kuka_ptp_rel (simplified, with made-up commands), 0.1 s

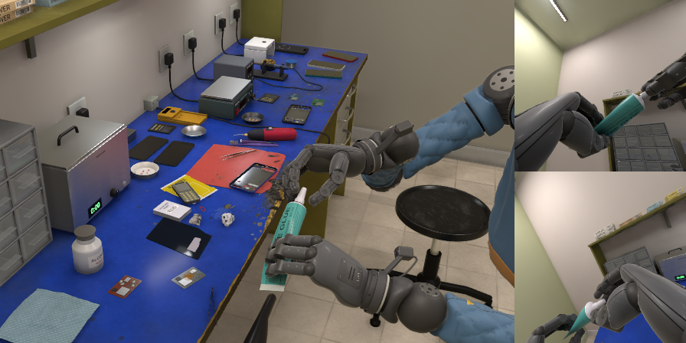R joints 57 19 -39 112 -6 -74 109, 670 -94 1109, 74 57 -36, 67 -70 24, 19, tips 16 29 124, 25 64 125, 6 64 124, -14 64 121. L joints 65 14 -51 69 -47 -2 124, 748 -23 1049, 53 -77 -35, -58 -3 -81, 8, tips 17 -33 124, 25 -60 124, 6 -56 125, -13 -52 121. Torso joints 300. Camera 1112 643 1616, -38 -79 -48, -91 41 3

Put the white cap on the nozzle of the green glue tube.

R: PTP_REL {A1 -0.46, A2 3.95, A3 -1.87, A4 -0.96, A5 -3.08, A6 10.78, A7 -2.94}
R: GRIP(18.6)
L: PTP_REL {A1 -0.03, A2 0.01, A3 0.05, A4 0.00, A5 -0.02, A6 0.03, A7 -0.01}
L: GRIP(0.0)
